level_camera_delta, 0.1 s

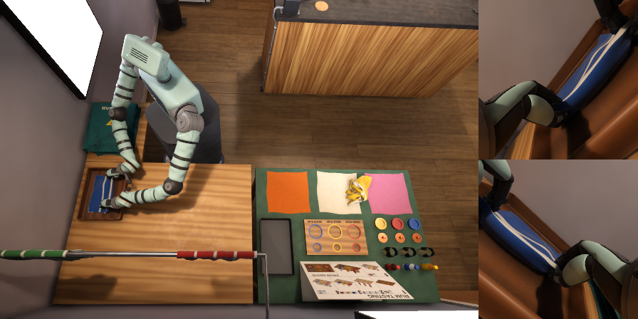R -666 1462 450, -30 95 -11, -95 -31 -1, 1, tips 13 34 103, 17 48 105, 3 48 104. L -662 1464 288, -29 95 -11, 96 29 1, 1, tips 14 -36 102, 19 -49 105, 3 -50 104. Base. Camera 1495, 4 93 37, 100 -4 0

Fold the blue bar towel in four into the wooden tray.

R507505501500500499499t501511496i500490496m500496498 L507505500500500499499t500490496i499510496m500503499 B500500500
